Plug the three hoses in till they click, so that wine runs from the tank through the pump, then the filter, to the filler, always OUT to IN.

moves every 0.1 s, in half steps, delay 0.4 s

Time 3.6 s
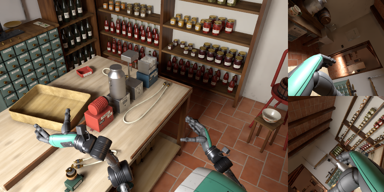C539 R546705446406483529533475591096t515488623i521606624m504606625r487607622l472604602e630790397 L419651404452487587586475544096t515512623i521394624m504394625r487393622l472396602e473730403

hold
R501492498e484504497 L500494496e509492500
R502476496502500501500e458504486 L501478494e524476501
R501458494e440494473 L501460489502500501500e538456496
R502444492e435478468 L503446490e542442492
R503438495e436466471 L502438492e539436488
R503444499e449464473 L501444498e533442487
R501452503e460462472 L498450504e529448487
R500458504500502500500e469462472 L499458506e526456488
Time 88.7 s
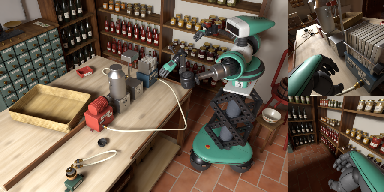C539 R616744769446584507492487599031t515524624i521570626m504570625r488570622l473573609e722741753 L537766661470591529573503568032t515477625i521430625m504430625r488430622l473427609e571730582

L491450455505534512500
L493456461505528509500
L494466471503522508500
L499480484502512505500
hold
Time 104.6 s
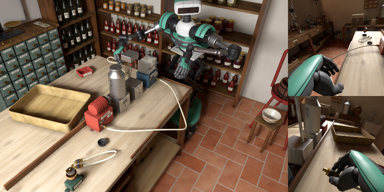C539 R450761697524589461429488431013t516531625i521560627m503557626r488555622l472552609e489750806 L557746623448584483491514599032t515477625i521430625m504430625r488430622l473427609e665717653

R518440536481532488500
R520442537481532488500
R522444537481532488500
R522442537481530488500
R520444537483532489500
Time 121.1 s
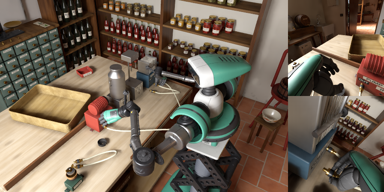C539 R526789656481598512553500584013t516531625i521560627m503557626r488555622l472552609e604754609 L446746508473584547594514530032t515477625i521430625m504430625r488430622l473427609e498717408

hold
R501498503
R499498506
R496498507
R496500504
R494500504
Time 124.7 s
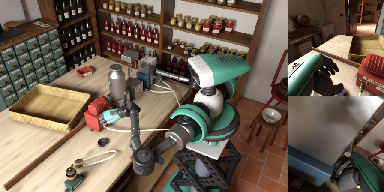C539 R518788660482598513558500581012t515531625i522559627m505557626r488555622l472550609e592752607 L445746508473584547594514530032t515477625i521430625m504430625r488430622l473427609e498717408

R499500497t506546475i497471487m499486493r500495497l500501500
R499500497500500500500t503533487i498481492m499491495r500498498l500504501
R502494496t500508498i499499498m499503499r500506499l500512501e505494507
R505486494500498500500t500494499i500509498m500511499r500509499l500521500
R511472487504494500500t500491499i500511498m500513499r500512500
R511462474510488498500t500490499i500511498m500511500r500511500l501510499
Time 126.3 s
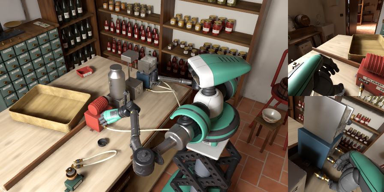C539 R514785644481595523543487589032t515523624i521570626m504570625r488571622l472572609e598755607 L446746508473584547594514530032t515477625i521430625m504430625r488430622l473427609e498717408

hold
R497500501
R496504504
R493506505
R493506505
R491504505
R491506505
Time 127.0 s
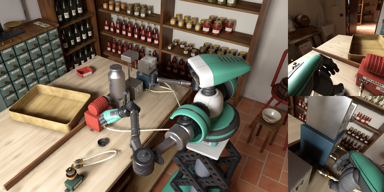C539 R513788644481596523543487589032t515523624i521570626m504570625r488571622l472572609e596756606 L446746508473584547594514530032t515477625i521430625m504430625r488430622l473427609e498717408

R491506505
R491506505
R493506505
R493508505
R494508504
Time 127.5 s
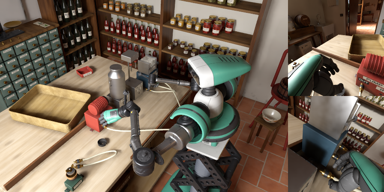C539 R511789645481596523543487589032t515523624i521570626m504570625r488571622l472572609e594756605 L446746508473584547594514530032t515477625i521430625m504430625r488430622l473427609e498717408

R496510500
R497510496
R497512496
R499512497
R499512497
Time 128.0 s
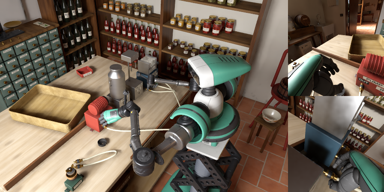C539 R509791646481596523543487589032t515523624i521570626m504570625r488571622l472572609e592756604 L446746508473584547594514530032t515477625i521430625m504430625r488430622l473427609e498717408

R500510496
R499510497e497496501
R499512497
R500510500500502500500
R501512498
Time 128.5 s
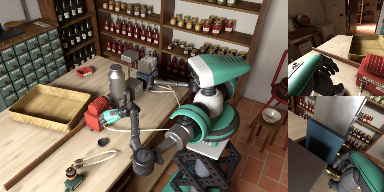C539 R509794646481596523543487589032t515523624i521570626m504570625r488571622l472572609e592757603 L446746508473584547594514530032t515477625i521430625m504430625r488430622l473427609e498717408

R500512500
R502516501
R501500503
Rt499498501
hold
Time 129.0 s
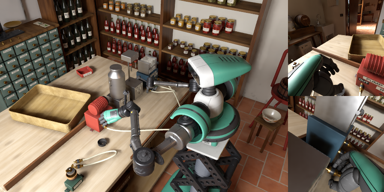C539 R508796645481595523544487589031t515524624i521570626m504570625r488571622l472572609e592757603 L446746508473584547594514530032t515477625i521430625m504430625r488430622l473427609e498717408

hold
hold
hold
R500508500
R500512500503500499500t500503500i500496500m500497500r500496500l500497500
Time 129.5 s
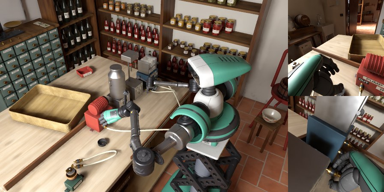C539 R508796645481596523544488589032t515524624i521570626m504570625r488571622l472572609e592757603 L446746508473584547594514530032t515477625i521430625m504430625r488430622l473427609e498717408

R502514501t500505500i500494500m500495500r500494500l500495500
Ri500494500m500495500r500494500l500495500
Rt500505500i500493500m500495500r500494500l500495500
Rt500505500i500493500m500495500r500494500l500495500
Rt500505500i500493500m500495500r500494500l500494500
Rt499503500i500498499m500495500r500494499l500494500
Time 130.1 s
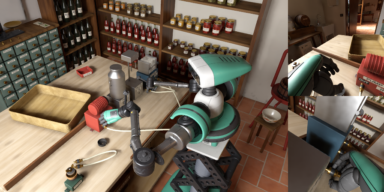C539 R508796645481595524544487589026t515526624i521566626m504567625r488566622l472569609e591757603 L446746507472584547594514530032t515477625i521430625m504430625r488430622l473427609e498717408

Rt499501499m500495500r500494499l500494500
Rm500495500r500494500l500494500
Rt500506499i500495499m500499499
Rt500516496i499491498m501498498
Rt501525492i499488496m501496497
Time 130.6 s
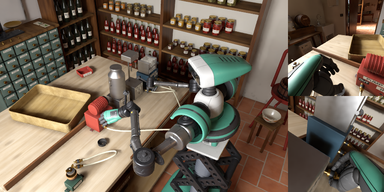C539 R508796645481595524544487589017t516528625i521560626m504559625r488558622l472560609e592757603 L446746507473584547594514530032t515477625i521430625m504430625r488430622l473427609e498717408

R501512498t502527491i499486495m500495498
R502502496
R504490496m500494498
R511478492t502526490i499485494m501493497r500497500l501499500
R517468488t501523492i499486495
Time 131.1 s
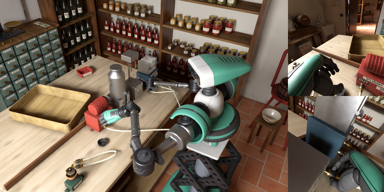C539 R509796646482595524544486589015t516529624i521559626m504558625r488554622l472555609e591757603 L446746507473584547594514530032t515477625i521430625m504430625r488430622l473427609e498717408

R523470485t501520494i499488496m501495498l500498500
R525476486m500495498l500499500
R518486491r500495498
Ri499487496m500494498
hold
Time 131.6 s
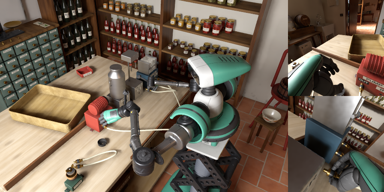C539 R510793644482595524544486589014t516530624i521559626m504558625r488555623l473554609e593757604 L445746508473584547594514530032t515477625i521430625m504430625r488430622l473427609e498717408

Rl500499500
Rr501495498
R504498488498502499500
R509498469
R503496448496506500500t501523493i499487495m501494497
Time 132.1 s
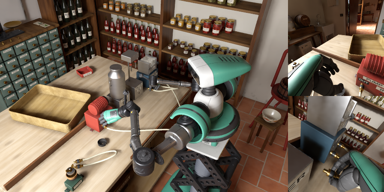C539 R513790642481595524544486589014t516529625i521559626m504557626r487554623l473554609e596757605 L446746508473584547594514530032t515477625i521430625m504430625r488430622l473427609e498717408

R492496436493512501500t501525492i499485495m501493497e475508483
R471496428487516503500t502528491i499484494e453474501
R461496425486520502500t502529490i499484494e441424529
R464494433486522502500i499484494m500492497r501494497e437406533
R472494444487522500500l500497499e446424515
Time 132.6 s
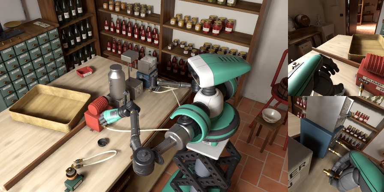C539 R514789635482596522546488588014t516529625i521559626m504557626r487554623l472553610e596759604 L446746508473584547594514530032t515477625i521430625m504430625r488430622l473427609e498717408

R480496459488516501500e462456501
R490496479e480480499
hold
hold
hold
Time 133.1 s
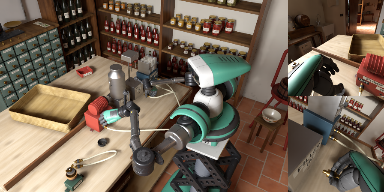C539 R505789619482597515561499579014t516529625i522558626m504557626r487554623l472555610e581743607 L445746508473584547594514530032t515477625i521430625m504430625r488430622l473427609e498717408

R491498505500502500500
R484498510501504503500
R477498515
R477500515501506503500
R477498515503504504500
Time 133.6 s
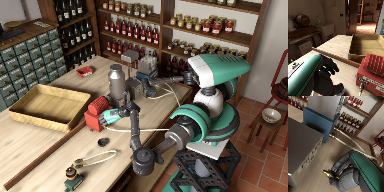C539 R505789618482597514561500579014t515529625i522558626m504557626r487554623l472555610e580742607 L446746508473584547594514530032t515477625i521430625m504430625r488430622l473427609e498717408

R480498514503504504500
R487498509
hold
R498498499
hold
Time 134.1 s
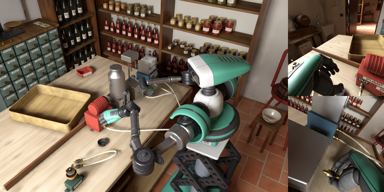C539 R500789622480597516563500578014t515529625i522558626m504557626r487554623l472554610e577741605 L446746508473584547594514530032t515477625i521430625m504430625r488430622l473427609e498717408

hold
R497498501
R496496503
R494496504
R494498504
R494500504
R494500504
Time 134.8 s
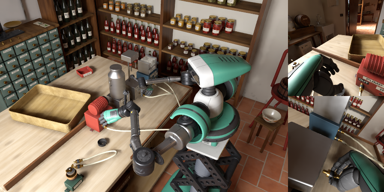C539 R498789623479596516563500578014t515529625i522558626m504557626r487554623l472554610e576741605 L446746508473584547594514530032t515477625i521430625m504430625r488430622l473427609e498717408

R492498503
R492498503
R491498505
R490498506
hold
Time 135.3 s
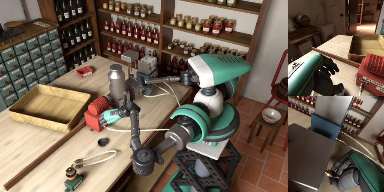C539 R496789624479596516563500578014t515529625i522558626m504557626r487554623l472554610e574741604 L446746508473584547594514530032t515477625i521430625m504430625r488430622l473427609e498717408

hold
Rt503530489i498484494m501492496r501495498
hold
hold
R495500502t505541481i498477490m501488494r501493497l501496499
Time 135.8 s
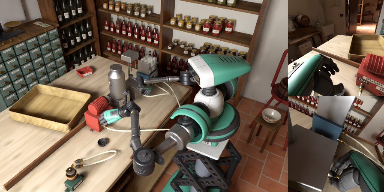C539 R495788625479597516563500578014t515529625i522558626m504557626r487554623l472554610e573740603 L446746508473584547594514530032t515477625i521430625m504430625r488430622l473427609e498717408

R493500505502500501500t507549474i498472487m501486493r501492496
R488500507t507550473i498472486
R485498508m501485493l501495498
R482500509t507550472i498471485
R479500510499500502500
R476500513
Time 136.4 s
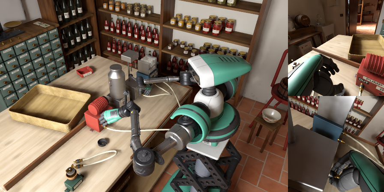C539 R495788625479596517562500578013t515529625i521557626m504557626r488554623l472554610e573740603 L446746507472584547594514530032t515477625i521430625m504430625r488430622l473427609e498717408

R476500513t507551472m499483492
R476500513
R473500514
R476500513
hold
